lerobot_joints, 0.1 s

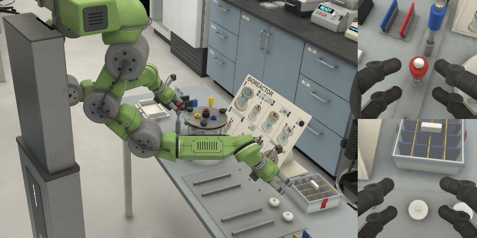R joints 37 -27 61 59 43 -68 71, 531 -427 105, 66 -6 -75, -10 -100 0, 50, tips 19 -33 147, 18 33 147, -18 33 146, -18 -33 147. L joints -13 -45 63 83 7 -75 133, 505 158 142, 63 9 -77, 13 -99 -1, 36, tips 18 26 147, 18 -26 147, -18 -26 147, -18 26 147. Torso joints 781. Base. Camera -481 -1223 1033, 51 71 -49, 82 -57 3
{"right_j1.pos": 37.0, "right_j2.pos": -26.8, "right_j3.pos": 60.7, "right_j4.pos": 59.2, "right_j5.pos": 43.0, "right_j6.pos": -68.2, "right_j7.pos": 71.1, "right_grip.pos": 40, "right_thumb_x.pos": 18.8, "right_thumb_y.pos": -33.0, "right_thumb_z.pos": 146.8, "right_index_x.pos": 18.4, "right_index_y.pos": 32.8, "right_index_z.pos": 146.7, "right_middle_x.pos": -18.4, "right_middle_y.pos": 32.5, "right_middle_z.pos": 146.3, "right_ring_x.pos": -18.4, "right_ring_y.pos": -32.8, "right_ring_z.pos": 147.0, "left_j1.pos": -12.7, "left_j2.pos": -45.3, "left_j3.pos": 63.4, "left_j4.pos": 82.6, "left_j5.pos": 6.8, "left_j6.pos": -75.3, "left_j7.pos": 133.2, "left_grip.pos": 29, "left_thumb_x.pos": 18.4, "left_thumb_y.pos": 26.2, "left_thumb_z.pos": 146.8, "left_index_x.pos": 18.4, "left_index_y.pos": -25.9, "left_index_z.pos": 146.6, "left_middle_x.pos": -18.4, "left_middle_y.pos": -26.0, "left_middle_z.pos": 146.6, "left_ring_x.pos": -18.4, "left_ring_y.pos": 26.1, "left_ring_z.pos": 146.8, "t1.pos": 780.7, "forward.pos": 0.0, "left.pos": 0.0, "turn_left.pos": 0.0}

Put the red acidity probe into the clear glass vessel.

{"right_j1.pos": 37.0, "right_j2.pos": -26.8, "right_j3.pos": 60.7, "right_j4.pos": 59.2, "right_j5.pos": 43.0, "right_j6.pos": -68.2, "right_j7.pos": 71.1, "right_grip.pos": 39, "right_thumb_x.pos": 18.8, "right_thumb_y.pos": -33.0, "right_thumb_z.pos": 146.8, "right_index_x.pos": 18.4, "right_index_y.pos": 33.6, "right_index_z.pos": 146.3, "right_middle_x.pos": -18.4, "right_middle_y.pos": 32.1, "right_middle_z.pos": 146.4, "right_ring_x.pos": -18.4, "right_ring_y.pos": -32.6, "right_ring_z.pos": 147.0, "left_j1.pos": -12.9, "left_j2.pos": -45.2, "left_j3.pos": 62.9, "left_j4.pos": 82.5, "left_j5.pos": 6.2, "left_j6.pos": -74.5, "left_j7.pos": 133.3, "left_grip.pos": 29, "left_thumb_x.pos": 18.4, "left_thumb_y.pos": 26.2, "left_thumb_z.pos": 146.8, "left_index_x.pos": 18.4, "left_index_y.pos": -26.0, "left_index_z.pos": 146.6, "left_middle_x.pos": -18.4, "left_middle_y.pos": -25.6, "left_middle_z.pos": 146.6, "left_ring_x.pos": -18.4, "left_ring_y.pos": 26.2, "left_ring_z.pos": 146.7, "t1.pos": 780.7, "forward.pos": 0.2, "left.pos": 0.0, "turn_left.pos": 0.0}
